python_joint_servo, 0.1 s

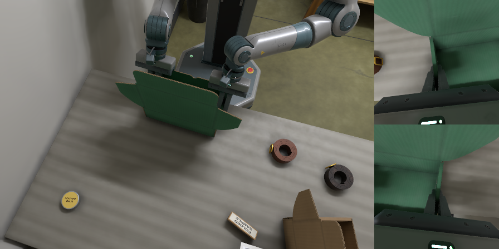R joints 1 0 -11 103 -6 -79 13, 548 -169 833, 43 -2 -90, -3 -100 0, 9. L joints 21 20 -55 98 8 -79 54, 557 91 830, 43 -1 -90, -3 -100 0, 9. Torso joints 933. Base. Camera 962 92 1686, -36 -11 -92, -29 96 0
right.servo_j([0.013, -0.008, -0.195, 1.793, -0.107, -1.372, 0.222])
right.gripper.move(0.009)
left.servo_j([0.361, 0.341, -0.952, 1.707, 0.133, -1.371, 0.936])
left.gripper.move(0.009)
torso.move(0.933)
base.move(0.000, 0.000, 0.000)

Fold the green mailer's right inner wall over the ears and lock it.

right.servo_j([0.082, -0.050, -0.211, 1.702, -0.137, -1.369, 0.241])
right.gripper.move(0.004)
left.servo_j([0.398, 0.362, -0.924, 1.653, 0.196, -1.334, 0.889])
left.gripper.move(0.005)
